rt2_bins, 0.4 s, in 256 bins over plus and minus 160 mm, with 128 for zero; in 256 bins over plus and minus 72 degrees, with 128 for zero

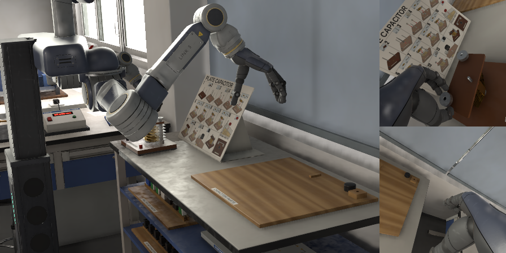R 400 -490 360, 0 0 -100, 97 -26 0, 96, tips 15 -12 123, 21 106 124, 4 106 125, -13 107 122, -28 104 102. L 452 514 139, -1 0 -100, -78 63 1, 31, tips 16 -23 124, 24 -69 125, 6 -69 125, -10 -43 58, -22 -42 52. Base. Camera -309 -1741 651, 37 90 -24, 92 -40 -5

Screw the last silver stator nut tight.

0 128 128 128 128 128 128 0 128 128 128 128 128 128 128 128 128 128 128 128 128 128 128 129 128 128 129 128 192 169 128 128 128 127 128 128 129 127 129 128 129 131 128 129 131 128 128 128
